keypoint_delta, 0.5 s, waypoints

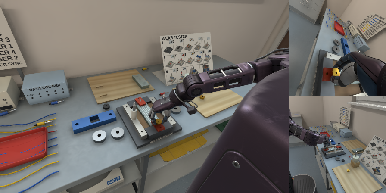R 88 442 415, 0 100 0, -100 0 6, 18, tips 13 23 104, 20 54 106, 5 53 105, -8 34 50, -18 33 45. Base. Camera 514, 4 61 79, 100 -7 0

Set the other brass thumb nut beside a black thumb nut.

R503483503485500504515500496t502520493i498489497m500490496r499501498l500501499 B500500500
